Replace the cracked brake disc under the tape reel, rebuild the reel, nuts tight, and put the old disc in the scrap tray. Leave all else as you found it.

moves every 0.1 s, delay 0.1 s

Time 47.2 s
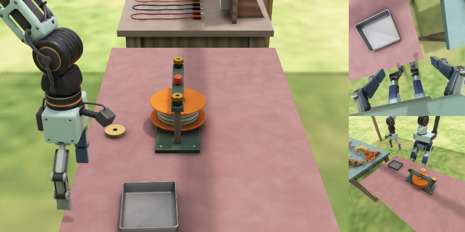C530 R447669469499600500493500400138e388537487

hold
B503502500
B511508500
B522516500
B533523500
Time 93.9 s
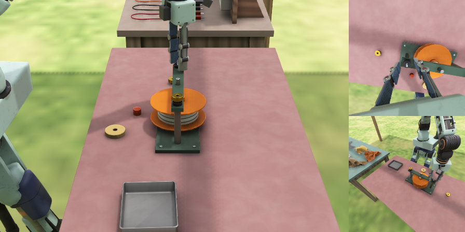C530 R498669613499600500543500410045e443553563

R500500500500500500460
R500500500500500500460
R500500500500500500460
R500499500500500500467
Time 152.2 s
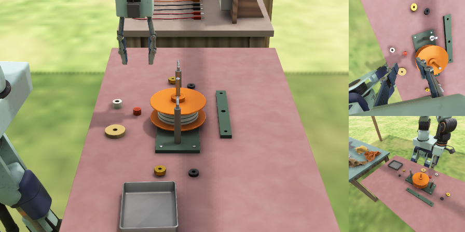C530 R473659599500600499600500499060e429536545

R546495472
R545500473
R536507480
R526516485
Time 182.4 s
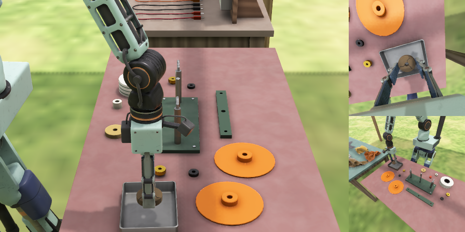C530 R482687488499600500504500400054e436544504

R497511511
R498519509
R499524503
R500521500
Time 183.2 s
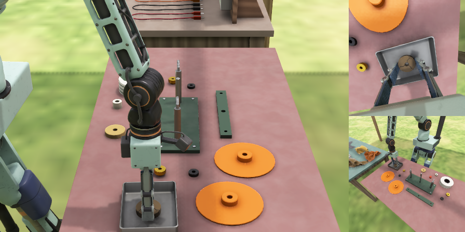C530 R481699491499600500504500400054e443550503

R500500500500501500510
R500500500500501499515
hold
R500499500
hold
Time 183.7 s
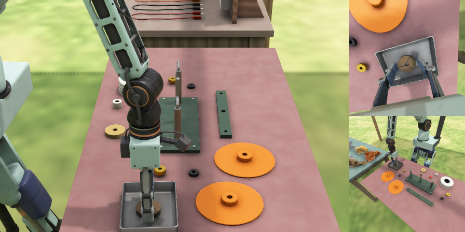C530 R481699491500600500503500400070e443550503

R500499500
R500493500
R500484501
R500474502
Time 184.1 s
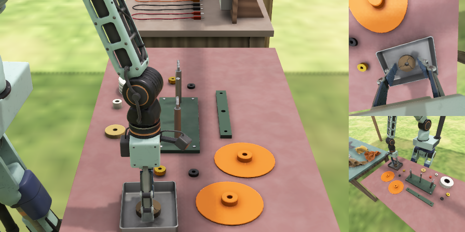C530 R481697491500600500503500400069e442549503

R498470505500499501508
R496477512500496501500
R493490523500493500500
R490497536500490500500
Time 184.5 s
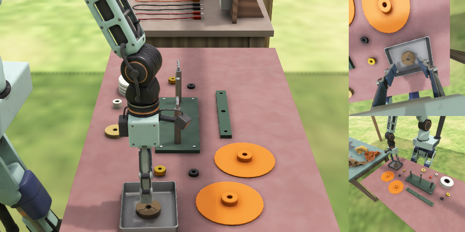C530 R480686494499600500506500400077e435542507

R486499546500487500500
R485500551500486500500
R483501554500486501500
R484501553500486501500
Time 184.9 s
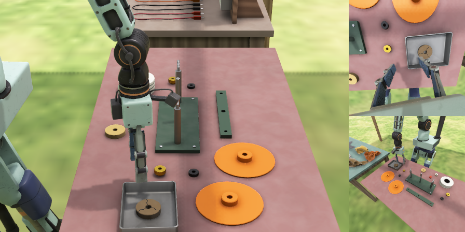C530 R474685512500600499524499403077e432538516

R484500552501486500500
R484500553501486500500
R483500554501486500500
R484501553501486501500
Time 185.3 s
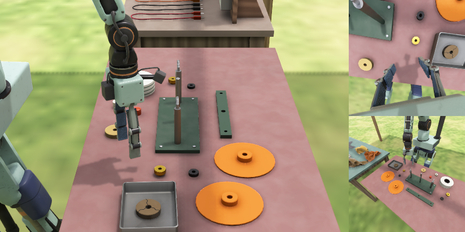C530 R466685535500600499544499410077e431535528

R484502553501486501500
R483505553500486500500
R484508552500486500500
R487514543501489500500
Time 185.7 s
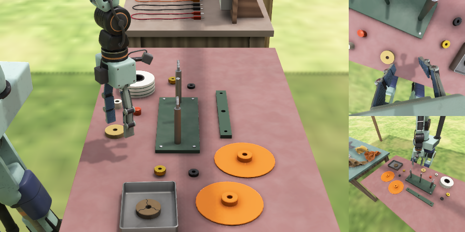C530 R459687558500600499562499422077e429535541

R490518533501492501500
R495517519501496500500
R498514508
R499508501
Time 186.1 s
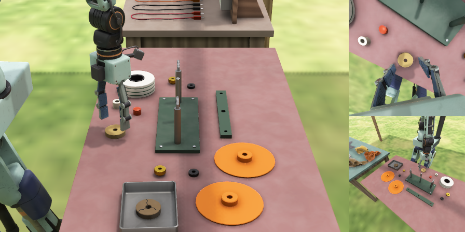C530 R454693573500600499571499430077e433540553

hold
hold
R501504500
R501509501
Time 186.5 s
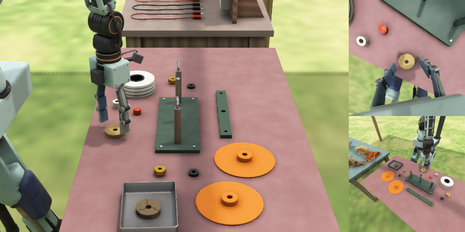C530 R454695573500600499571499430077e434541555

R501511501
R500509500
R500505500
hold
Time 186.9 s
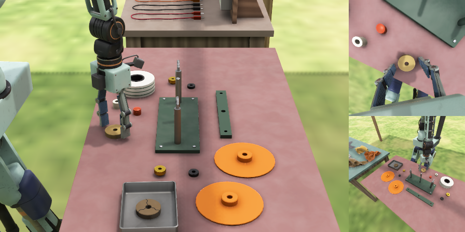C530 R454699573500600499571500430077e437544557

hold
R500500500500500500460
R500500500500500500460
R500500500500500500460
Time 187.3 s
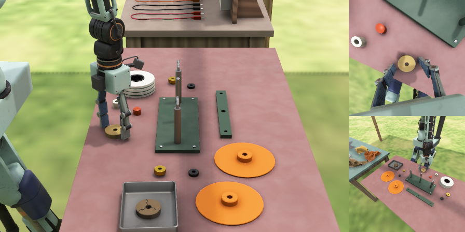C530 R454700573500600499571500430077e437545558

R500500500500500500460
R500500500500500500460
R500500500500500500490
R500500500500500500490
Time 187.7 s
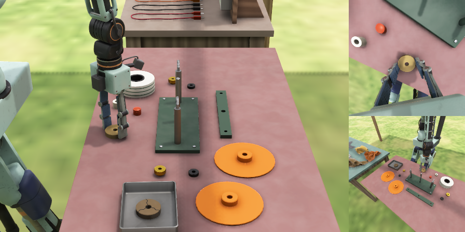C530 R454700573500600499571500430053e437545558

R500500500500500500490
hold
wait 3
R500492500500496500500
R500482500500492500500
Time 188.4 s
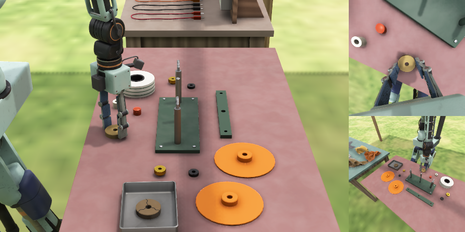C530 R454700573500600499571500430053e437545558

R502467500500488500500
R504455501500485501500
R509449502500483501500
R515447504500483500500
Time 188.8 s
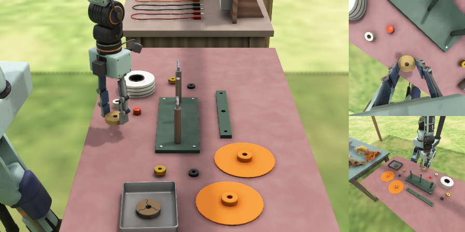C530 R455686574500600499582500443053e429536548

R523451506500484500500
R531456508500484501500
R541464511500483501500
R548473513500483500500
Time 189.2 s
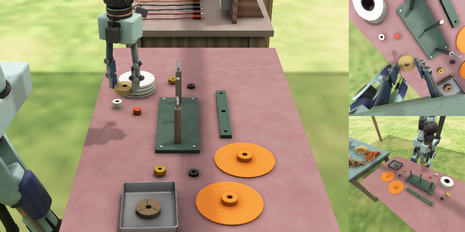C530 R464665576500600499594500465053e419530538

R552484513500484500500
R554492513500484499500
R548502512500487499500
R539508511500490499500
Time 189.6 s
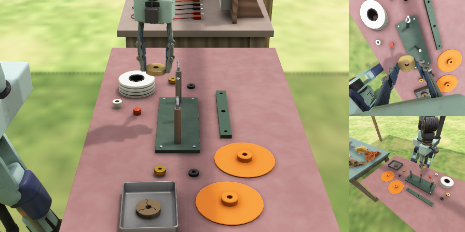C530 R486657582499600499599501490053e431536538

R523512506
R510512503500498499500
R502507501
hold
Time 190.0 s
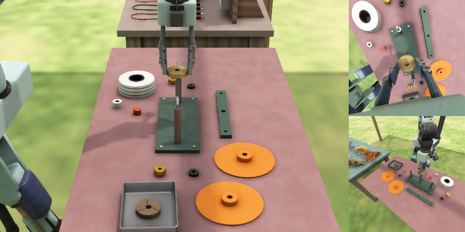C530 R497661585500600499600500499053e441543539

hold
hold
R500502499
R500504498
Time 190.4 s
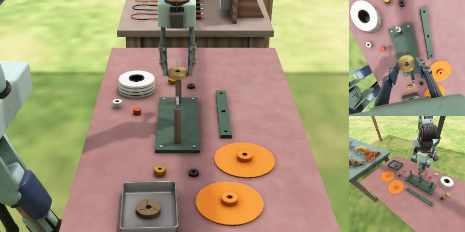C530 R497662585500600499600500499053e441543540

R500507498
R500510500
R500520501
R500530500
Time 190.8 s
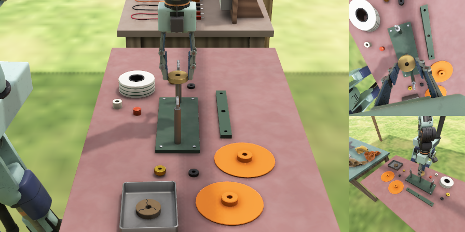C530 R498665585500600499600500499053e442544540

R501536500
R501537500
R500539500
R500539499
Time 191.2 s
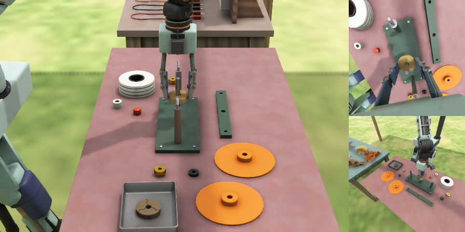C530 R498681585500600499600500499053e448551542

R500534500
R500528500
R500519500
R500511500
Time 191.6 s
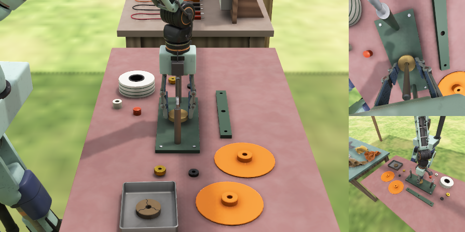C530 R497695585500600499600500499053e455558546

R500505500
hold
hold
R500500500500500500519
R500499500500500500524
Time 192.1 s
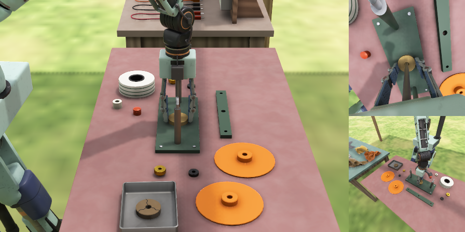C530 R497697585500600499600500499053e456560547

hold
hold
hold
R500499500
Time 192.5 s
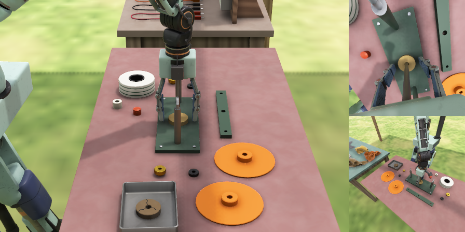C530 R497697585500600499600500499077e456560546

R500493500
R500485500
R500471500
R500459500
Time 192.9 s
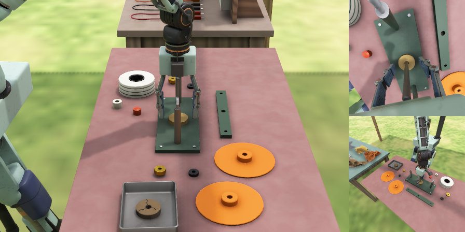C530 R498694585500600499600500499077e454558546

R500450500
R499450499
R500456500
R502464497500500501483
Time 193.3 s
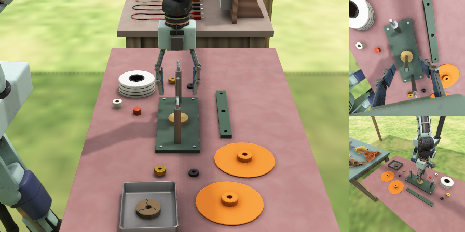C530 R498674585501600499600499499077e446548541

R512475488
R523485476
R530495467
R534500462
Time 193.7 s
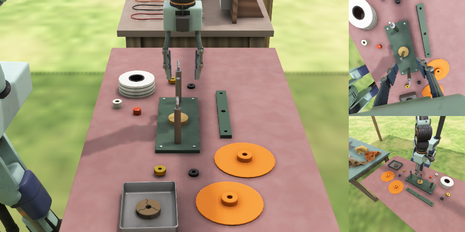C530 R503662580500600499600500499060e443544537

R535504461
R537507461
R536511462
R535515462
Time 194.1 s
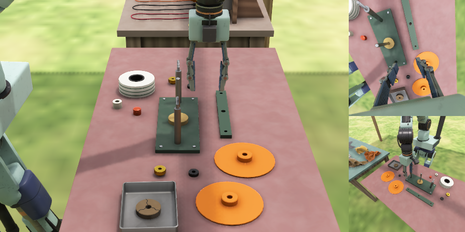C530 R518663564499600499600501499060e450551530

R532521464
R530527467
R526536473
R521542478
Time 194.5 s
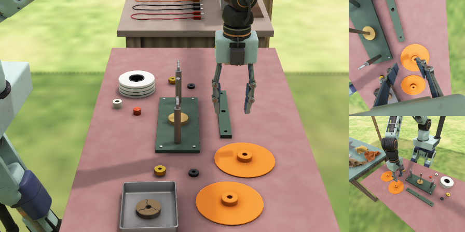C530 R533672548499600499600501499060e459562524

R513541487
R507536494
R503526498
R501516500
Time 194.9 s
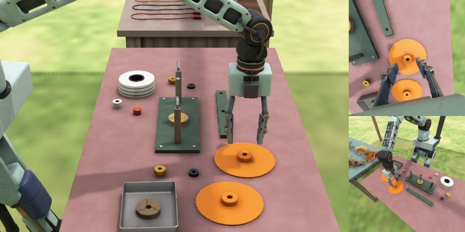C530 R539689542499600499600501499060e466575522

R500507500
R499502500500500499500
hold
hold
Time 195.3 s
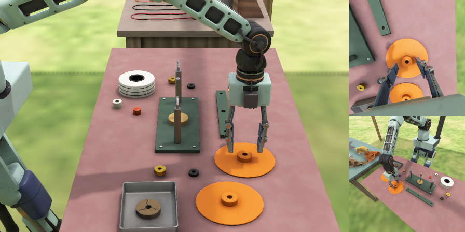C530 R539694542500600499600500499060e467577522

R500505500
R500511500
R500513500
R501510500
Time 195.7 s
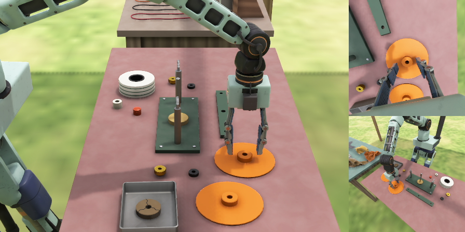C530 R539696541500600499600500499060e467578522

R501505500
hold
hold
R499500500500500500460
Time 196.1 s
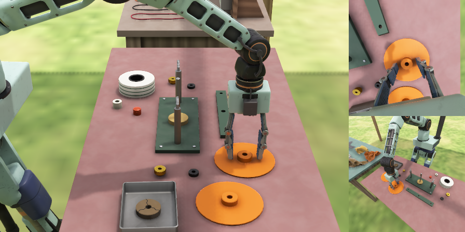C530 R539698542500600499600500499060e468580523

R499500500500500500460
R500500500500500500460
R500500500500500500460
R500500500500500500490
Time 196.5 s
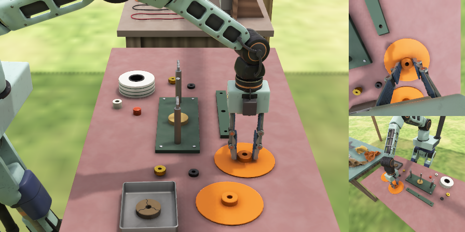C530 R539698542500600499600500499038e468580523

R500500500500500500490
R500500500500500500490
hold
hold
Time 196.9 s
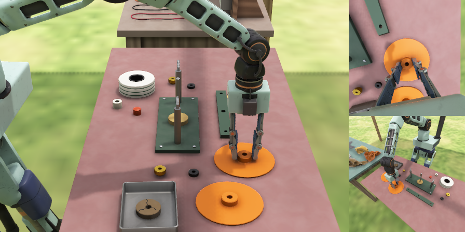C530 R539698542500600499600500499037e468580523

hold
R500494500
R500485500
R499472501
R497460503
R494453507
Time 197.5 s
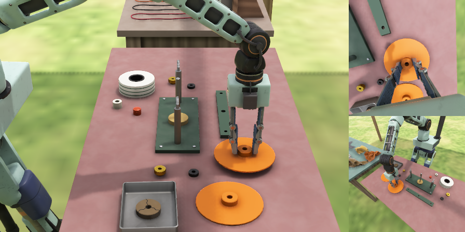C530 R539692542500600499600500499037e466576522

R490453512
R485455517
R480458522
R475464527
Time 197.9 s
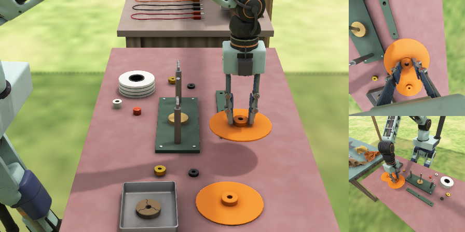C530 R535672546501600499600499499037e459563524

R472471531
R470478533
R468483535
R466488537
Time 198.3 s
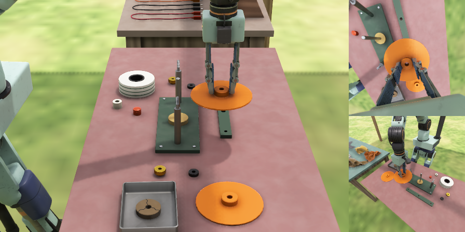C530 R523659559501600499600499499037e449550528

R466492538e485486511
R465496538
R467499536
R472504531
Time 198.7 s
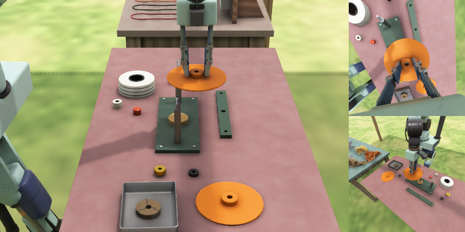C530 R508655575501600499600499499037e442543534

R478509524
R488511514
R495510506
R499506501
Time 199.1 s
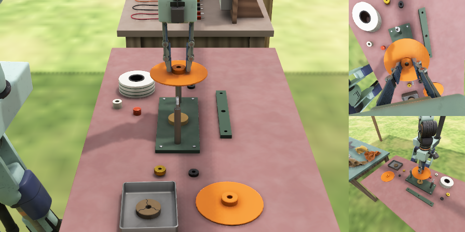C530 R498659585501600499600499499037e439542539

hold
hold
R500503499
R500508500
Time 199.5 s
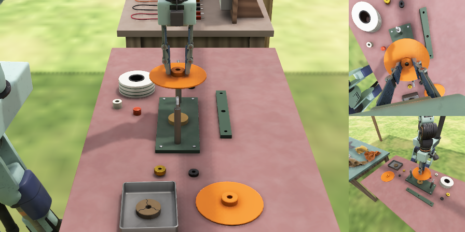C530 R498660585500600499600500499037e440542539

R500515500
R500521500
R500530500
R500537500
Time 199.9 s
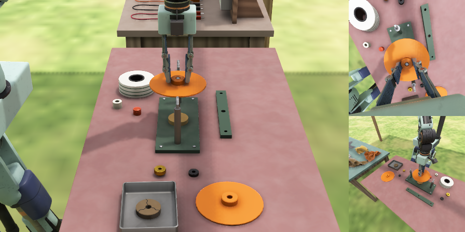C530 R498668585500600499600500499037e443545540

R501539500
R500537500
R500534500
R500528500
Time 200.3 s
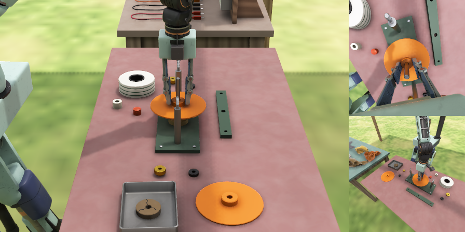C530 R498685585500600499600500499037e450552543

R500518500
R500510499
R500504500
R500502500
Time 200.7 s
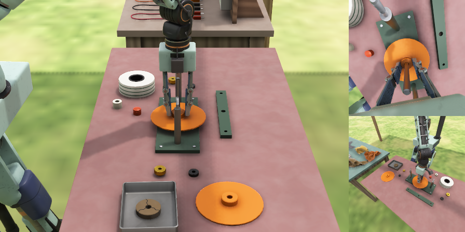C530 R498692585500600499600500499037e454557545

hold
hold
R500501500500500500518
R500500500500500500522
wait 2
